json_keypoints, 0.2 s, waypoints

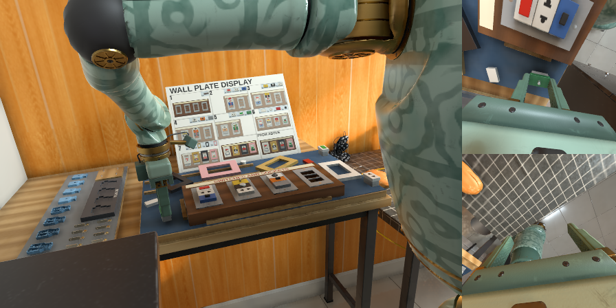R 465 -241 113, 0 0 -100, 0 -100 0, 110. L 178 605 60, 0 0 -100, -90 -45 0, 38. Base. Camera -437 348 408, 93 14 -34, 12 -99 -8
{"right": {"points": [465.3, -241.2, 233.2, 465.3, -176.4, 113.1, 465.4, -306.4, 113.3]}, "left": {"points": [178.3, 604.8, 179.7, 152.3, 591.8, 59.7, 203.9, 617.5, 59.6]}, "base": [0.0, 0.0, 0.000]}

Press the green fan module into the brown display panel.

{"right": {"points": [464.9, -241.6, 233.3, 465.0, -176.8, 113.2, 465.1, -306.8, 113.4]}, "left": {"points": [185.5, 585.1, 208.8, 165.7, 573.2, 88.7, 205.6, 597.4, 88.9]}, "base": [0.2, 0.2, 0.000]}
